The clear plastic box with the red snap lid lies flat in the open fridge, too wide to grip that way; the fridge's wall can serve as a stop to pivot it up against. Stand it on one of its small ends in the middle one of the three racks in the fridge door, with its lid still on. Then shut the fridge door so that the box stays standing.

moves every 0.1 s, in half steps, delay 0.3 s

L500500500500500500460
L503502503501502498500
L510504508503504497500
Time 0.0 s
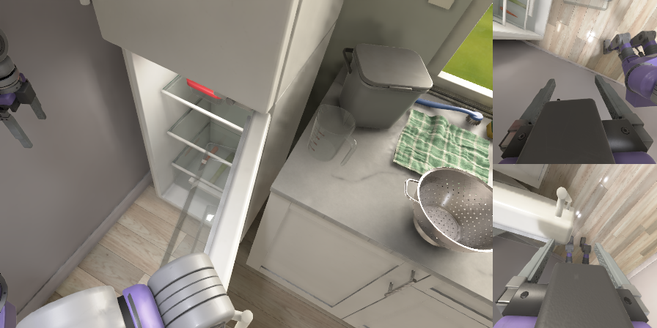C554 R497650269500600500501500400080e410614224 L390663378500600500501500400080e374600276

L519508517509508493500
L531512524514512488500
L541516532517516485500
L548520540522518483500
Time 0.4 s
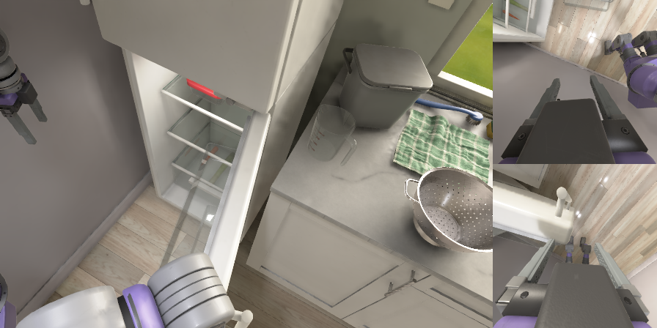C554 R497650269500600500501500400080e410614224 L392663380501600502499502400053e374600276

L551520543526520480500
L553520544527520481500
L555520545527518481500
L557520545527518481500
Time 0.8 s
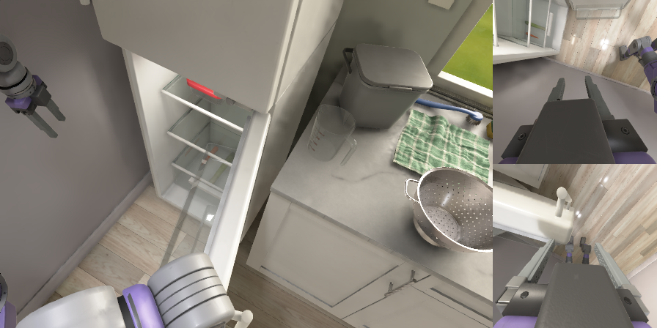C554 R497650269500600500501500400080e410614224 L401667387514598515487517402040e373600276

L556520547529518482500
L556520547529518482500
L556520547528516484500
L558520548530514484500
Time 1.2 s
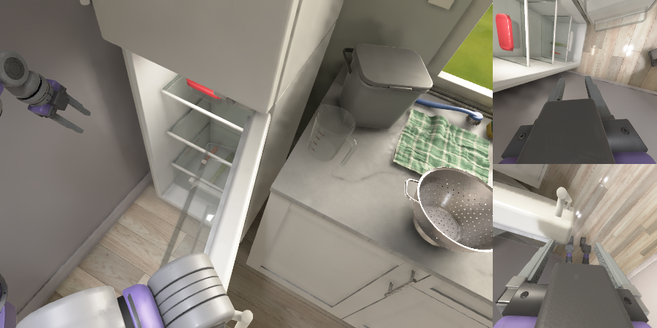C554 R497650269500600500501500400080e410614224 L413672397530590531478539410040e373600277

L560520549533512483500
L560522549533512483500
L562522550532512485500
L563522552532510485500
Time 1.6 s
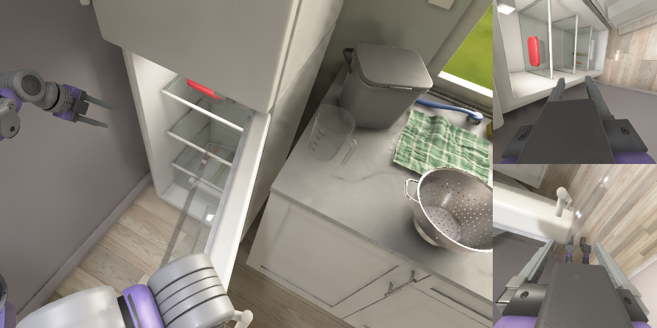C554 R497650269500600500501500400080e410614224 L426676408545577546474560425040e374599282

L566522554533508483500
L567522556533506483500
L569524557534502486500
L570526560534500486500
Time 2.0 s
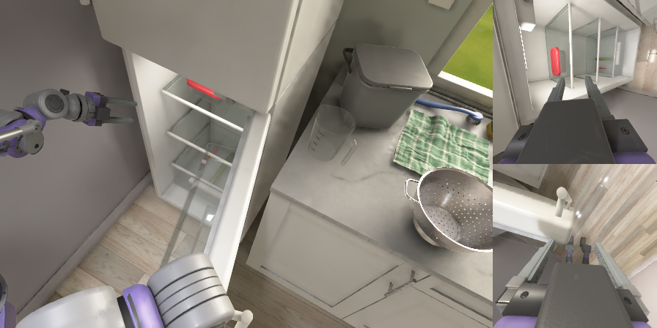C554 R497650269500600500501500400080e410614224 L439681419557558559477580444040e377599294

L574528561532498485500
L577528565532494485500
L577530565531490487500
L576530567528486490500
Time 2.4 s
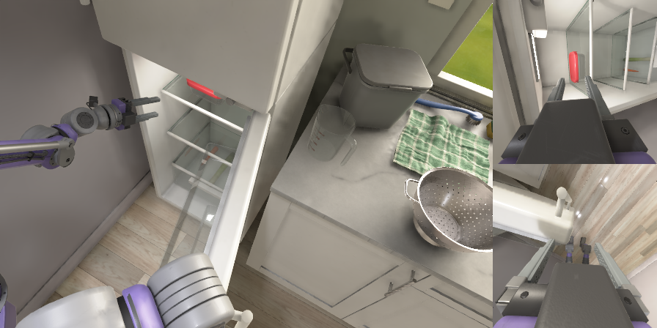C554 R497650269500600500501500400080e410614224 L454686432563535569486593467040e386603313

L576530567525484491500
L574532566520480493500
L565530562515478495500
L556528554512480498500
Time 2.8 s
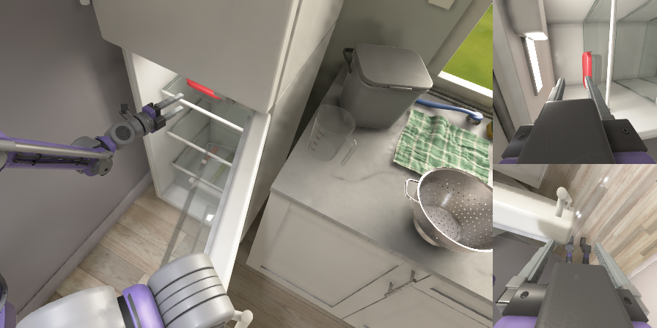C554 R497650269500600500501500400080e410614224 L471693446559512580496599488040e400616332

L544520540509484499500
L530514528504488500500
L516508513
L505502504500498500500
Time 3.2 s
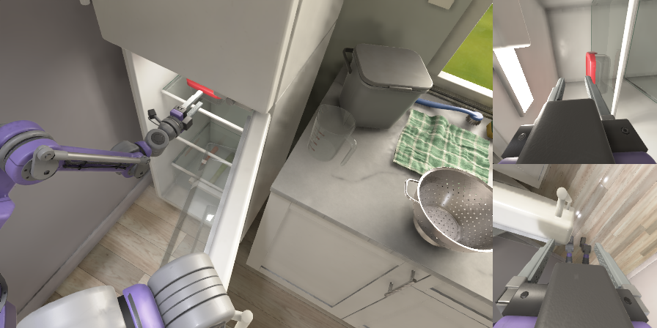C554 R497650269500600500501500400080e410614224 L485699459547501588500600499040e412633342

hold
hold
L502500501
L507506505
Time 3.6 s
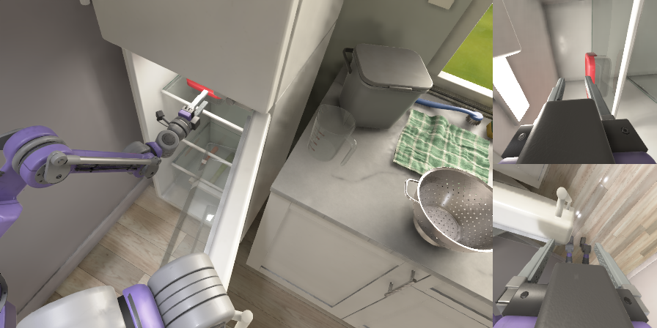C554 R497650269500600500501500400080e410614224 L488700462543500590500600500040e416638343

L516512509
L529520514
L540528519500502500500
L549536527500504500500
L553538533
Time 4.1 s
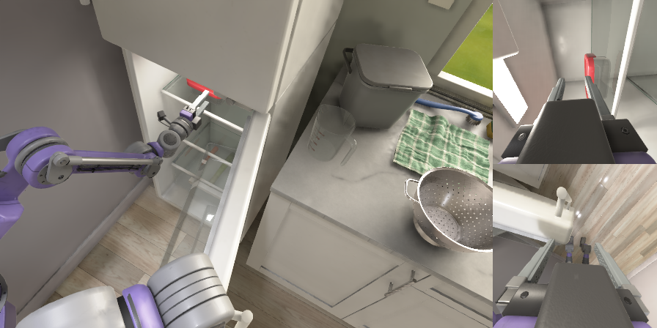C554 R497650269500600500501500400080e410614224 L490702463543500590500600500040e416640344

L550532541500502500500
L544526545
L534518549
L527510550
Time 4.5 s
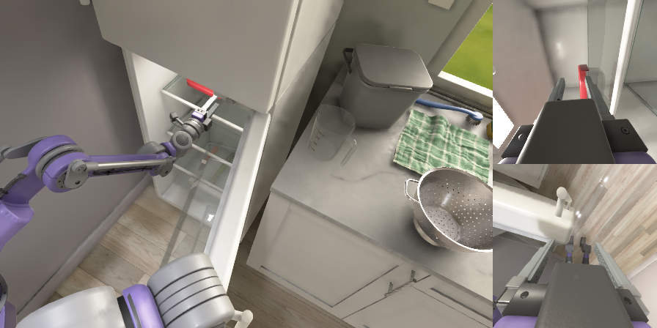C554 R497650269500600500501500400080e410614224 L500709468544500590500600500040e420651348

L518506544
L511504535
L503502525
L498502516
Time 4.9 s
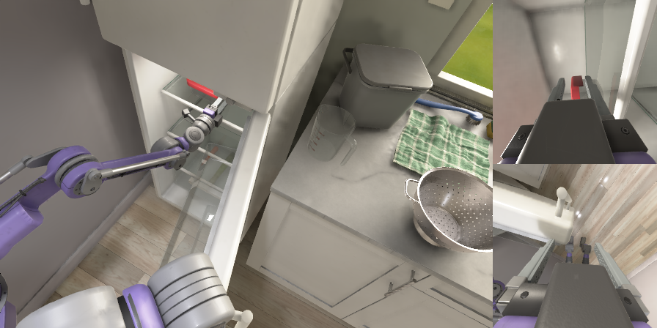C554 R497650269500600500501500400080e410614224 L508713479545500589500600500040e422666353

L496500509
hold
L497500501
hold
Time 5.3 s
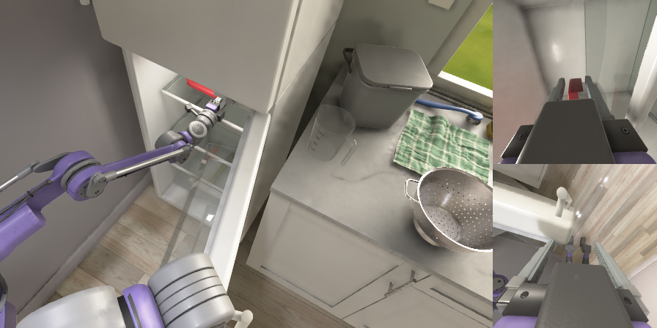C554 R497650269500600500501500400080e410614224 L509714485545500589500600500040e421673356

hold
hold
L500500500500500500496
L501500503
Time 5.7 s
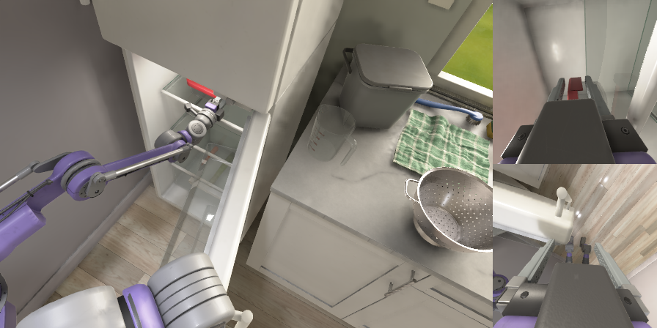C554 R497650269500600500501500400080e410614224 L508714486545500589500600500040e421674356

L501500503500500500496
L499500502500500500496
L500500500500500500496
L500500500500500500496
L500500500500500500496
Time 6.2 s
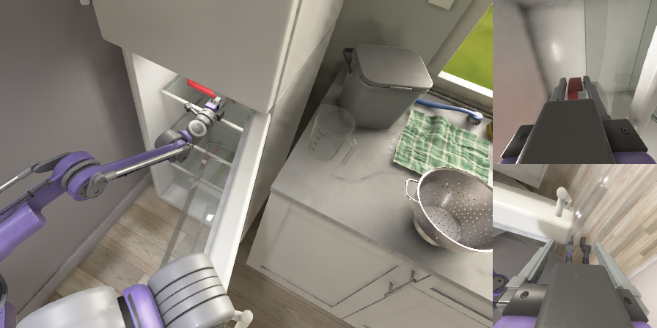C554 R497650269500600500501500400080e410614224 L509714486545500589500600500034e421674356

L500500500500500500496
hold
hold
L490498504500500500496
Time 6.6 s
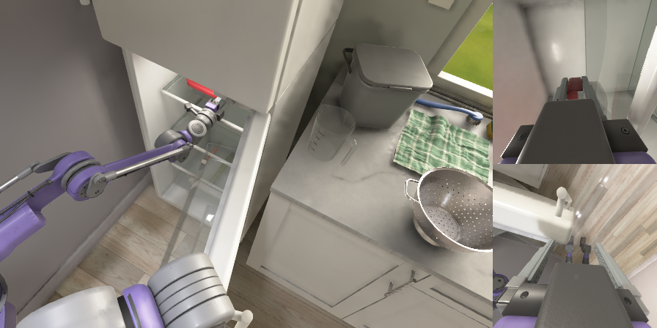C554 R497650269500600500501500400080e410614224 L508714486545500589500600500027e421674356

L478498510
L462500523
L449500529
L444500531
L446498530500498500500
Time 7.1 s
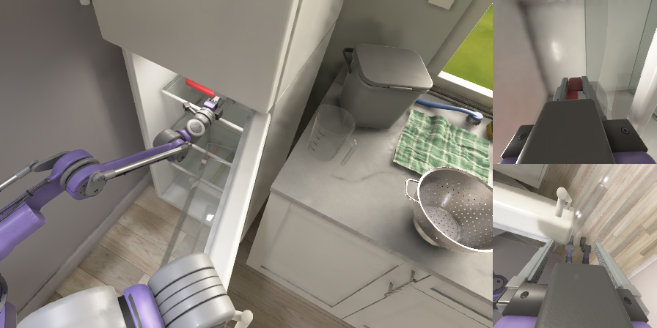C554 R497650269500600500501500400080e410614224 L506713487545500589500600500027e420673357

L458492523499498497500
L469486517497500492500
L480474511492500484500
L489462506487500475500
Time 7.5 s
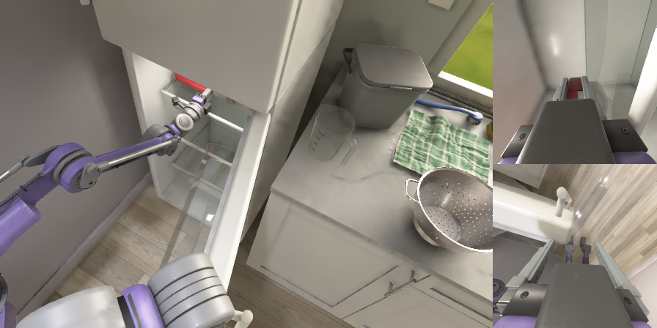C554 R497650269500600500501500400080e410614224 L495713493545500590500600500027e416671360

L492454503484500472500
L492452503483500469500
L489454506483500467500
L485456509483500467500
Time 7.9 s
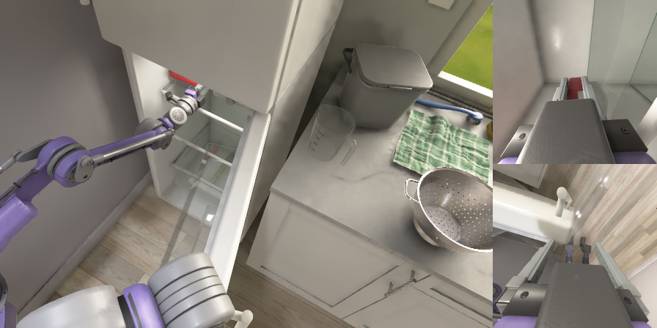C554 R497650269500600500501500400080e410614224 L490708496545501590512599493027e413666360

L483458510483500467500
L480462511483500467500
L476466512483500469500
L472468514483500469500
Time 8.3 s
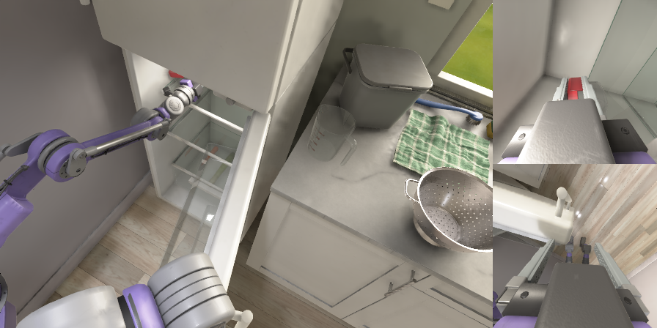C554 R497650269500600500501500400080e410614224 L488698497545502589536591480027e411659360

L472472514483500467500
L472476516483498467500
L472480516484498472500
L472484514487500475500
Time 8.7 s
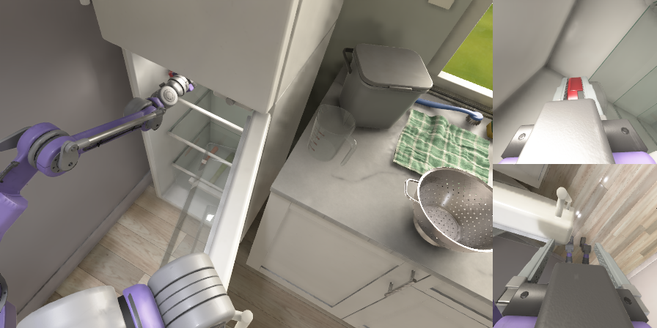C554 R497650269500600500501500400080e410614224 L483691500545503589557576469027e408653359

L475488513488500476500
L478492512490502478500
L478494512491502481500
L478494512491502481500
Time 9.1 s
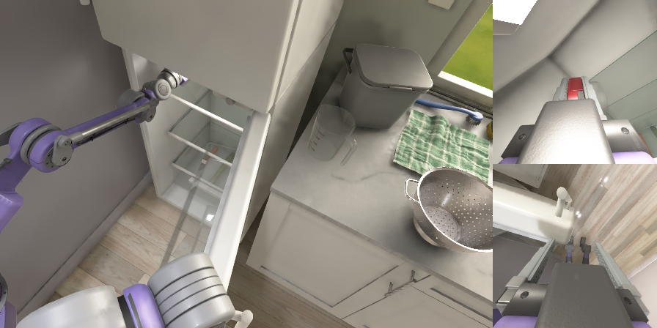C554 R497650269500600500501500400080e410614224 L476686503545503589572558462027e406651360

L476494512490502478500
L474494511488504478500
Re500500500 L478492506487504475500e485492505
L482488501487506475500e488484502
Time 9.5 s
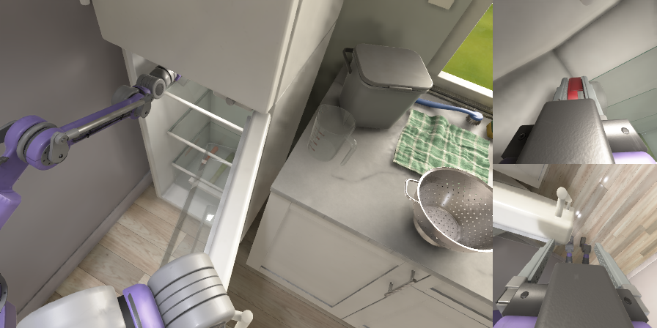C554 R497650269500600500501500400080e410614224 L472685506544503590580544459027e403650361

L490484498489506480500e491478501
L497496497490504487500
L494494498494500493500
hold
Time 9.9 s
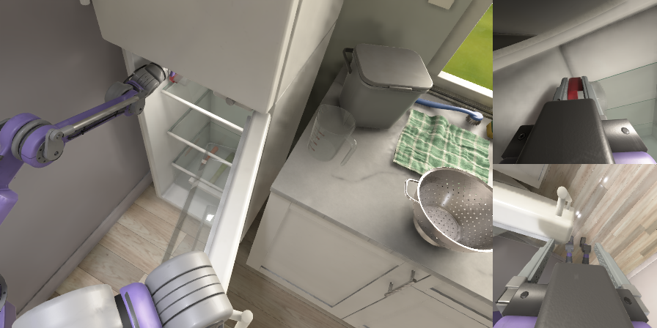C554 R497649269500600500501500400080e410614224 L467683507545502589586525456027e401648361

hold
hold
hold
hold
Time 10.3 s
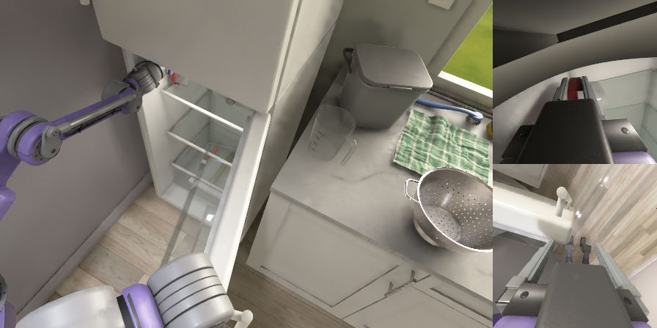C554 R497650269500600500501500400080e410614224 L466682507547504588587518454027e401647361

L496498490499500497500
L492498473498500495500
L484498450496500494500
L479496431497500492500
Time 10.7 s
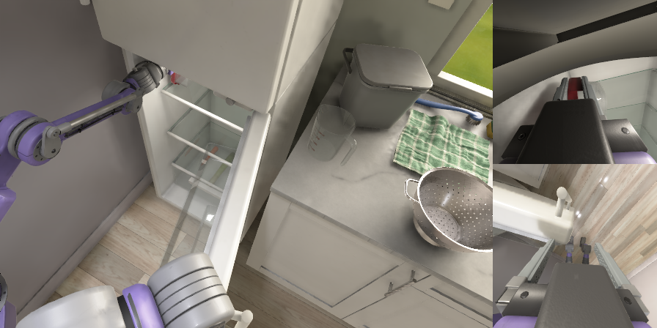C554 R497650269500600500501500400080e410614224 L466682507547504588587518454027e401647361

L473496413496500490500
L471496403494500489500
L473500400494502489500
L479506400496504488500
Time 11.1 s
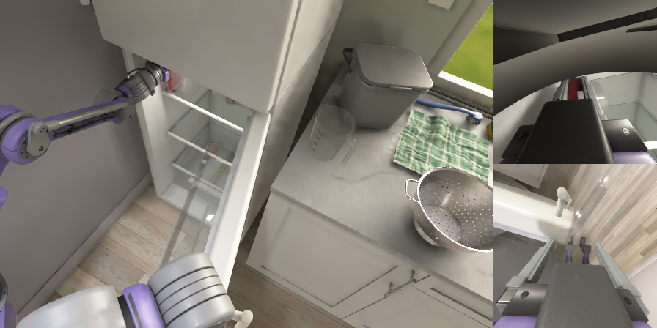C554 R497650269500600500501500400080e410614224 L463682494547503588588512453027e400637355

L491520407503506488500
L508536414507510488500
L524550421514512486500
L536558424519510486500
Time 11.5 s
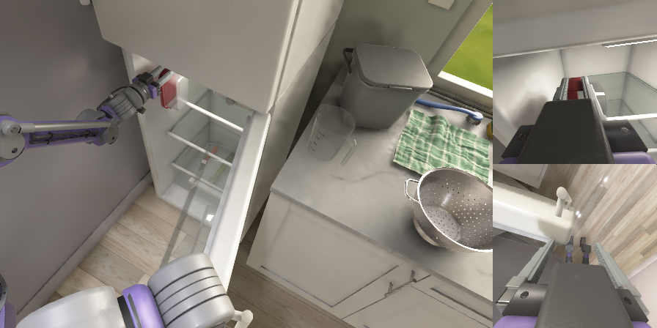C554 R497650269500600500501500400080e410614224 L457682473549502587587502451027e398624344

L541558424520508484500
L540554419520504484500
L540548415517498485500
L539544412512494488500
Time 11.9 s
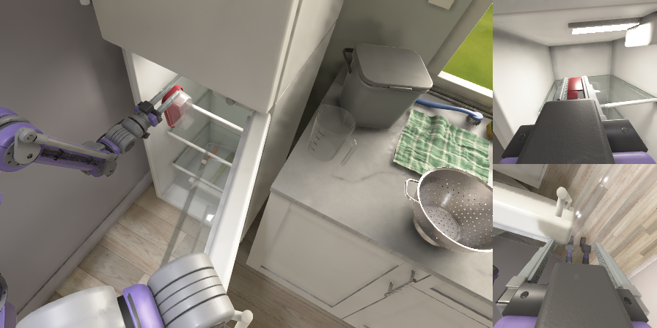C554 R497650269500600500501500400080e410614224 L463693455555487583583500445027e403628345

L537544411505492489500
L536544413499488491500
L538546414493484497500
L538550414486484503500
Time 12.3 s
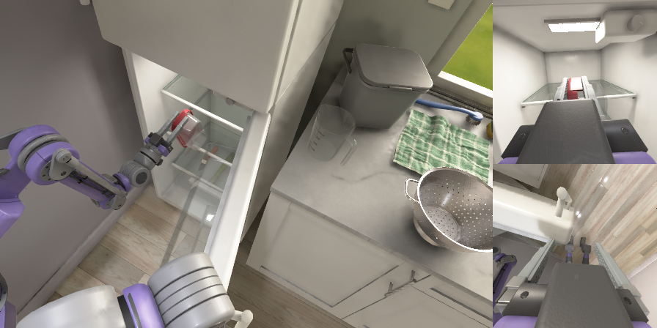C554 R497650269500600500501500400080e410614224 L471704437551472581584497446027e415641347

L535552417481484509500
L535550421477484514500
L535546426475488518500
L535542428474492520500
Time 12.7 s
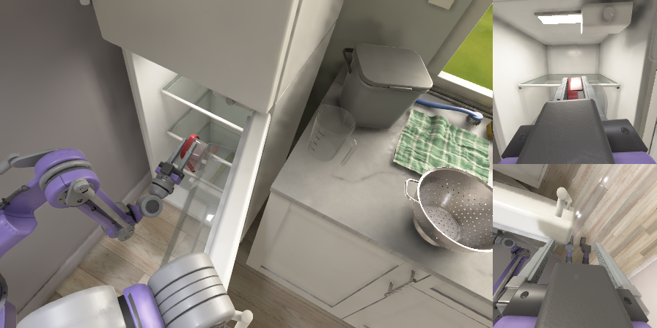C554 R497650269500600500501500400080e410614224 L479714418542478588589493456027e427647337

L537538431480494516500
L542534435488496512500
L547530439494498508500
L545528443
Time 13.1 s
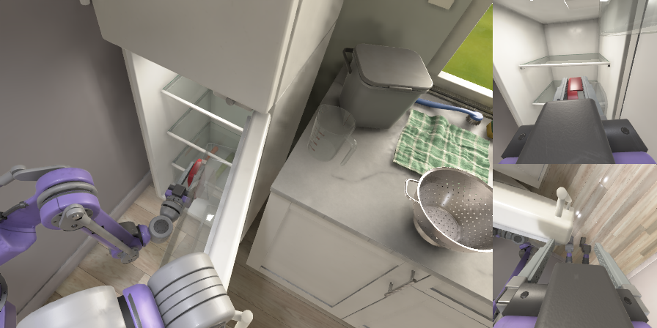C554 R497650269500600500501500400080e410614224 L487724401536499593593498464027e433643324

L537534453499500502500
L530542465
L520550478
L511556489502500501500
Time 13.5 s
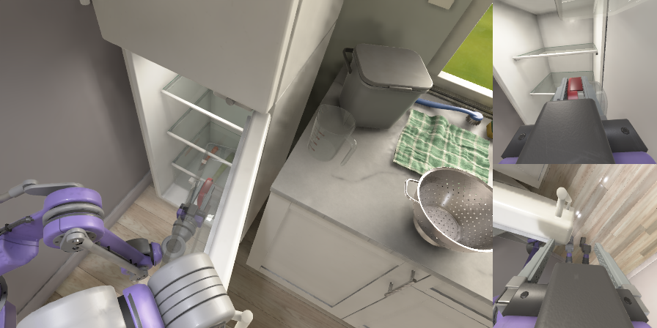C554 R497650269500600500501500400080e410614224 L496731389534504594594501466027e437646315

L506560496501500503500
L504560500
L504554500499500502500
L505546498501500503500
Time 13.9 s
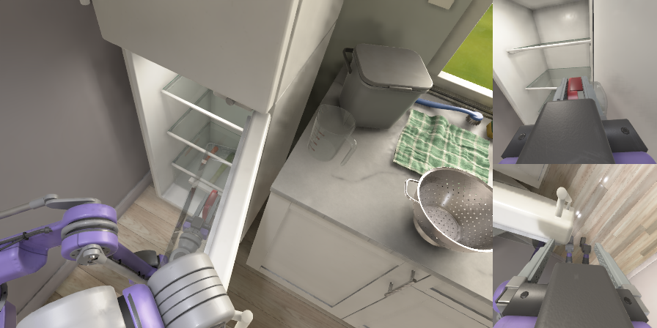C554 R497650269500600500501500400080e410614224 L500742384534504594594503466027e442656313

L505534498501500503500
L505522498501500503500
L504514500
L503508499499500502500
